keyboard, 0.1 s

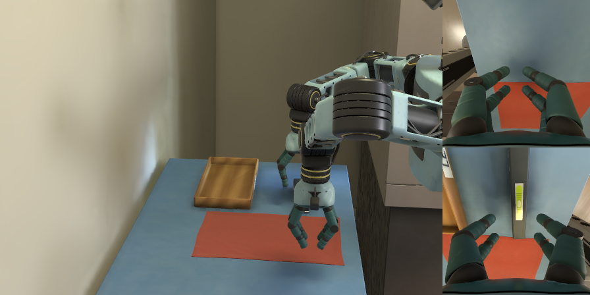R 210 682 1807, 0 100 0, 100 0 -4, 64, tips 19 -40 132, 19 40 131, -19 40 131, -19 -39 131. L 195 666 1414, 0 100 1, -99 0 13, 19, tips 19 18 131, 19 -18 131, -19 -18 131, -19 18 131. Base. Camera 754, 0 31 95, 100 0 0

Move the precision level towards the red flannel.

R> d1 w3
